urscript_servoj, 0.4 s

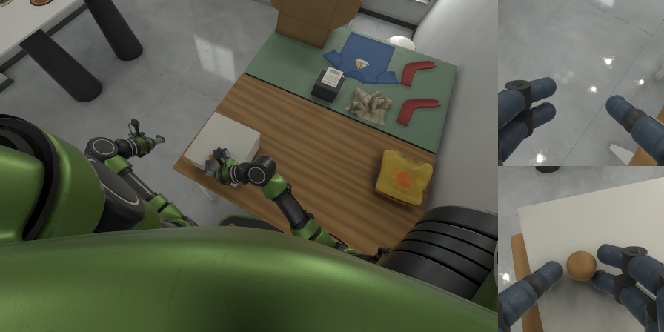R joints -48 -11 120 44 -67 59, 349 184 153, 55 62 -55, 79 -60 11, 25, tips 0 -24 145, 12 21 146, -12 15 146. L joints 55 -10 124 50 -104 46, 409 458 135, 63 27 -73, 22 -96 -17, 40, tips 0 29 146, 12 -28 146, -12 -28 147. Torso joints 621. Base. Camera 87 9 821, 35 5 -93, 15 -99 0
servoj([-0.8363, -0.1974, 2.1008, 0.7735, -1.1671, 1.0241]) # right
rq_move(205) # right
set_thumb([0.000, -0.024, 0.145]) # right
set_index([0.012, 0.021, 0.146]) # right
set_middle([-0.012, 0.015, 0.146]) # right
servoj([0.9544, -0.1816, 2.1641, 0.8740, -1.8165, 0.8070]) # left
rq_move(174) # left
set_thumb([0.000, 0.029, 0.146]) # left
set_index([0.012, -0.028, 0.146]) # left
set_middle([-0.012, -0.028, 0.147]) # left
set_torso([0.621])
set_base([0.000, 0.000, 0.0000])

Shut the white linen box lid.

rq_move(93) # right
set_thumb([0.000, -0.050, 0.145]) # right
set_index([0.012, 0.047, 0.146]) # right
set_middle([-0.012, 0.047, 0.146]) # right
